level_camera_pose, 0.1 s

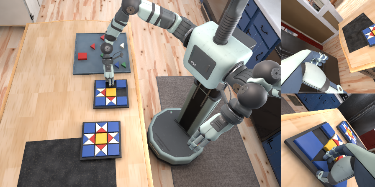R -98 991 757, 1 100 -2, 12 -2 -99, 30, tips 12 18 104, 20 61 105, 5 62 105, -8 35 49. L 245 606 257, 0 100 -1, 82 0 57, 81, tips 13 10 103, 18 -89 104, 3 -89 105, -11 -90 102. Base. Camera 1021, 7 82 56, 100 -8 0
R476748439501600498512498401030t500500500i500500500m500500500r500500500 L561652314500600499582500557081t500500500i500500500m500500500r500500500 B500500500

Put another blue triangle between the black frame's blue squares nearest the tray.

R476748439501600498512498401035t500496501i500501500m500499500r500499504 L561652314500600500582500557081
